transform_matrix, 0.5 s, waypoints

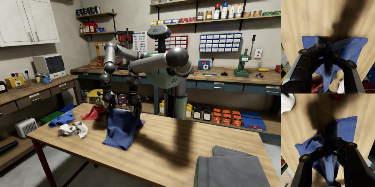R 544 9 971, -1 0 -100, -84 -54 1, 3, tips 0 -8 142, 23 8 145, 0 13 146, -23 8 145. L 436 175 975, 0 -1 -100, 85 53 -1, 3, tips 0 7 142, 23 -9 145, 0 -14 146, -23 -10 145. Base. Camera 850 921 1463, -49 -79 -37, -84 55 -5
right matrix: 0.541 -0.841 -0.010 0.544 -0.841 -0.541 0.004 0.009 -0.009 0.007 -1.000 0.971; gripper: 0.003; thumb: 0.000 -0.008 0.142; index: 0.023 0.008 0.145; middle: 0.000 0.013 0.146; ring: -0.023 0.008 0.145
left matrix: -0.527 0.850 -0.003 0.436 0.850 0.527 -0.006 0.175 -0.003 -0.006 -1.000 0.975; gripper: 0.003; thumb: 0.000 0.007 0.142; index: 0.023 -0.009 0.145; middle: 0.000 -0.014 0.146; ring: -0.023 -0.010 0.145
base: 0.000 0.000 0.000

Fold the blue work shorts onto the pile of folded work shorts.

right matrix: 0.540 -0.842 -0.011 0.544 -0.842 -0.540 0.003 0.009 -0.008 0.008 -1.000 0.978; gripper: 0.000; thumb: 0.000 0.002 0.137; index: 0.023 0.005 0.143; middle: 0.000 0.005 0.143; ring: -0.023 0.005 0.143
left matrix: -0.526 0.850 -0.005 0.435 0.850 0.526 -0.004 0.176 -0.001 -0.006 -1.000 0.981; gripper: 0.000; thumb: 0.000 -0.005 0.137; index: 0.023 -0.003 0.143; middle: 0.000 -0.005 0.143; ring: -0.023 -0.004 0.143
